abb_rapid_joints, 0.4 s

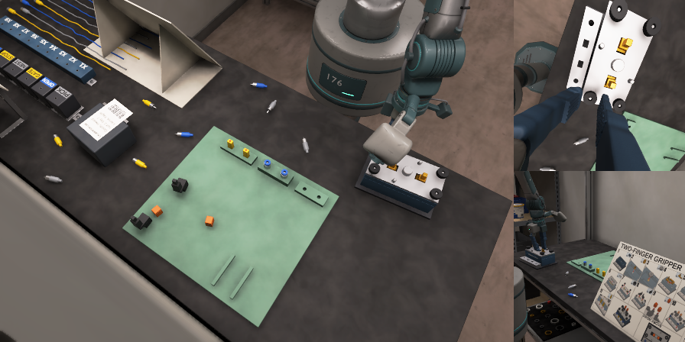R joints -30 19 130 -7 24 121, 409 206 110, 13 2 -99, 99 10 13, 29. Torso joints 220. Base. Camera 948 195 810, -41 -27 -87, -53 85 -1
MoveAbsJ [-30.2,19.0,129.7,-6.8,24.1,120.6], vmax, fine, tool0;
g_MoveTo 28.7;
Set_torso [219.9];
Set_base [0.0,0.0,0.0];

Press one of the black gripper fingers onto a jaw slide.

MoveAbsJ [-39.0,20.2,122.5,-3.0,29.7,107.3], vmax, fine, tool0;
g_MoveTo 31.8;
